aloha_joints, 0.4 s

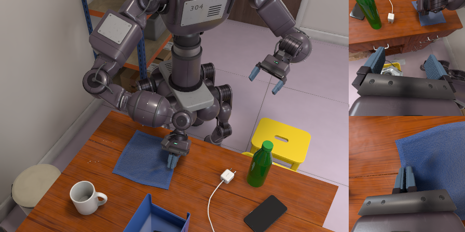R joints 48 55 -51 103 -162 86 98, 654 -323 789, 48 -43 -76, -67 -74 0, 3. L joints 39 40 -19 126 -114 69 -9, 559 87 980, 31 -75 -58, -92 -40 3, 94. Torso joints 187. Camera 1264 -556 1760, -63 25 -73, 37 93 0
[0.674, 0.705, -0.329, 2.203, -1.984, 1.200, -0.162, 1.00, 0.833, 0.954, -0.888, 1.791, -2.825, 1.508, 1.710, 0.04, 0.187]

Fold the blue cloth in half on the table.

[0.673, 0.705, -0.330, 2.202, -1.983, 1.198, -0.164, 1.00, 0.862, 0.949, -0.919, 1.772, -2.809, 1.502, 1.730, 0.00, 0.187]
